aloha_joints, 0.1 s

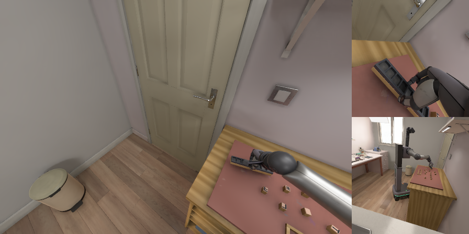R joints 104 97 68 125 -127 -62 58, 430 -350 913, 0 0 -100, 94 -35 0, 17, tips 12 18 104, 13 58 105, 5 38 53, -8 35 47. Torso joints 760. Base. Head 0 40. Camera 135 -3 1443, 77 0 -64, 0 -100 0
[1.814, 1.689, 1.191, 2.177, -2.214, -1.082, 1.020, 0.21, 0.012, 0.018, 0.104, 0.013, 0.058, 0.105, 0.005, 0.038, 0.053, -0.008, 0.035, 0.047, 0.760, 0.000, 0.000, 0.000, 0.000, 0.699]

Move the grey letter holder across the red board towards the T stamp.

[1.853, 1.698, 1.236, 2.186, -2.152, -1.143, 0.975, 0.02, 0.013, 0.031, 0.101, 0.014, 0.046, 0.102, 0.005, 0.038, 0.052, -0.008, 0.036, 0.047, 0.760, 0.000, 0.000, 0.000, 0.001, 0.700]
